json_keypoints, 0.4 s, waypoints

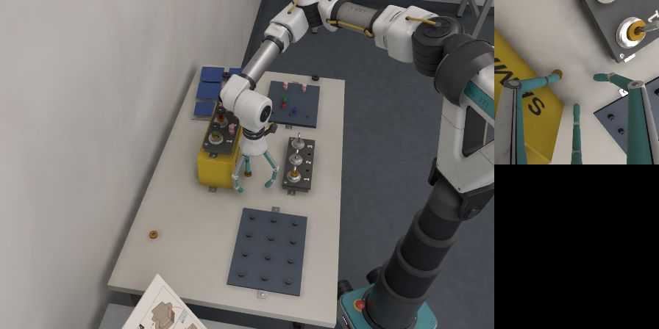R 405 -355 23, -1 0 -100, 10 100 0, 80, tips 0 -47 199, 40 23 199, -40 23 199. Base. Camera 743 461 1063, -25 -63 -74, -94 35 2
{"arm": {"points": [405.9, -355.3, 143.4, 400.2, -404.7, 23.3, 410.2, -305.6, 23.4], "thumb": [0.0, -46.7, 199.2], "index": [39.7, 23.1, 199.2], "middle": [-39.8, 23.1, 199.1]}, "base": [0.0, 0.0, 0.000]}

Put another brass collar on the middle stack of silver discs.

{"arm": {"points": [403.9, -353.7, 132.6, 396.9, -403.0, 12.6, 409.9, -304.1, 12.7], "index": [39.6, 22.9, 199.5], "middle": [-39.3, 22.9, 199.6]}, "base": [-0.3, -0.6, 0.001]}
